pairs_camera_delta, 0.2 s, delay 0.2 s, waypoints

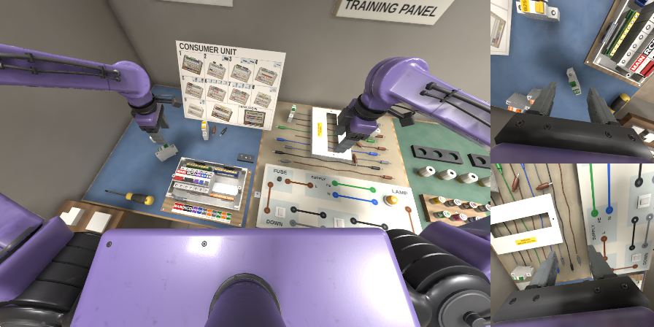R 298 -73 513, 1 45 89, -20 88 -44, 57. L -294 -108 582, -6 45 89, 3 89 -45, 60. Base. Head 0 64. Camera 619, 0 -44 -90

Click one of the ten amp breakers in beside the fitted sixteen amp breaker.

R: position x=+0 y=-1 z=+0 rotation rx=-0.1 ry=+0.0 rz=+0.0 | L: position x=-88 y=-63 z=+52 rotation rx=+0.5 ry=+0.0 rz=-4.4 grip=-1 | base forward=+0 left=+0 turn_left=+0.0 | head pan=+0.4 tilt=-0.5
